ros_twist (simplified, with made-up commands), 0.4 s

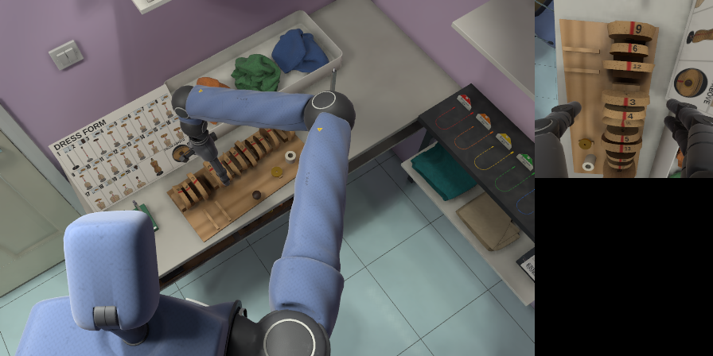R 729 128 127, 4 -4 -100, 68 73 0, 139, tips 0 -82 176, 15 80 178, -15 80 178. Base. Camera -58 -271 1668, 44 12 -89, 16 -99 -5

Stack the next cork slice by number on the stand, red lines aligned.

twist: {linear: {x: 0.000, y: 0.010, z: -0.048}, angular: {x: 0.00, y: 0.00, z: 0.00}}
gripper: {position: 0.122}
thumb: {thumb_x: 0.000, thumb_y: 0.030, thumb_z: 0.000}
index: {index_x: 0.000, index_y: -0.026, index_z: 0.000}
middle: {middle_x: 0.000, middle_y: -0.027, middle_z: 0.000}
cmd_vel: {linear: {x: 0.000, y: 0.000}, angular: {z: 0.000}}
